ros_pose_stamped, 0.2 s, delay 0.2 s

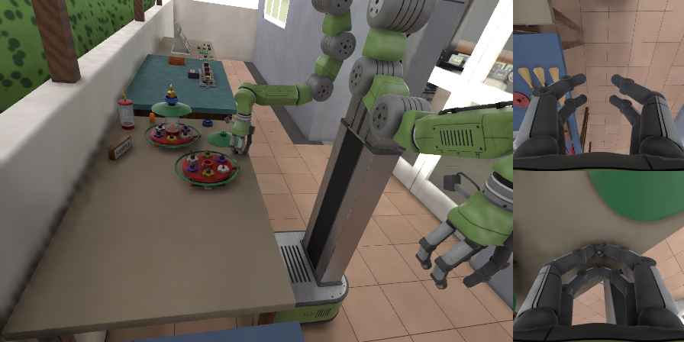R 345 -162 14, 0 -1 -100, -64 -77 1, 12, tips 18 -12 146, 18 15 146, -18 6 143, -18 -6 143. L 133 655 269, 0 0 -100, -100 3 0, 36, tips 18 26 146, 18 -26 146, -18 -26 146, -18 26 146. Base. Camera 544 878 611, -22 -81 -54, -97 18 13
right_pose: {position: {x: 0.3446, y: -0.1622, z: 0.0141}, orientation: {x: 0.940, y: -0.341, z: 0.000, w: 0.004}}
right_gripper: {position: 0.0115}
right_thumb: {thumb_x: 0.0183, thumb_y: -0.0123, thumb_z: 0.1458}
right_index: {index_x: 0.0184, index_y: 0.0152, index_z: 0.1459}
right_middle: {middle_x: -0.0184, middle_y: 0.0058, middle_z: 0.1431}
right_ring: {ring_x: -0.0184, ring_y: -0.0057, ring_z: 0.1431}
left_pose: {position: {x: 0.1333, y: 0.6547, z: 0.2690}, orientation: {x: 0.696, y: -0.718, z: 0.000, w: 0.001}}
left_gripper: {position: 0.0357}
left_thumb: {thumb_x: 0.0184, thumb_y: 0.0257, thumb_z: 0.1464}
left_index: {index_x: 0.0184, index_y: -0.0259, index_z: 0.1464}
left_middle: {middle_x: -0.0184, middle_y: -0.0260, middle_z: 0.1464}
left_ring: {ring_x: -0.0184, ring_y: 0.0259, ring_z: 0.1464}
base: {forward: 0.0000, left: 0.0000, turn_left: 0.000}

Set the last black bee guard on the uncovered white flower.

right_pose: {position: {x: 0.3448, y: -0.1614, z: 0.0355}, orientation: {x: 0.940, y: -0.341, z: 0.000, w: 0.003}}
right_gripper: {position: 0.0000}
right_thumb: {thumb_x: 0.0183, thumb_y: -0.0009, thumb_z: 0.1410}
right_index: {index_x: 0.0184, index_y: -0.0018, index_z: 0.1387}
right_middle: {middle_x: -0.0184, middle_y: -0.0035, middle_z: 0.1386}
right_ring: {ring_x: -0.0184, ring_y: 0.0036, ring_z: 0.1385}
left_pose: {position: {x: 0.1333, y: 0.6545, z: 0.2691}, orientation: {x: 0.696, y: -0.718, z: 0.000, w: 0.001}}
left_gripper: {position: 0.0361}
left_thumb: {thumb_x: 0.0184, thumb_y: 0.0258, thumb_z: 0.1464}
left_index: {index_x: 0.0184, index_y: -0.0258, index_z: 0.1466}
left_middle: {middle_x: -0.0184, middle_y: -0.0258, middle_z: 0.1466}
left_ring: {ring_x: -0.0184, ring_y: 0.0257, ring_z: 0.1465}
base: {forward: -0.0002, left: 0.0000, turn_left: 0.000}
